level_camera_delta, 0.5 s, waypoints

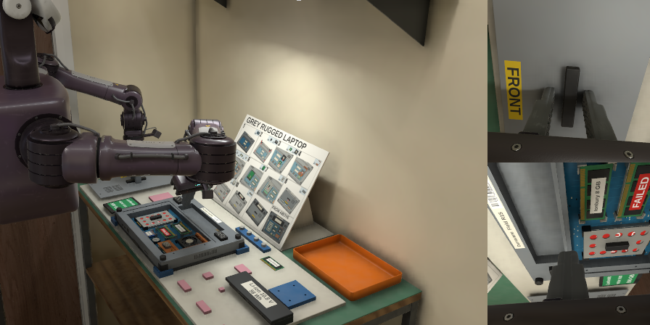R -156 687 1464, -27 86 43, -85 0 -53, 0. L -360 750 1784, 0 100 0, 52 0 -86, 30. Base. Camera 1564, 1 36 93, 100 -1 0

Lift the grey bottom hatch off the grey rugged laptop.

R500500500500500500500 L502461493500500500497 B500500500
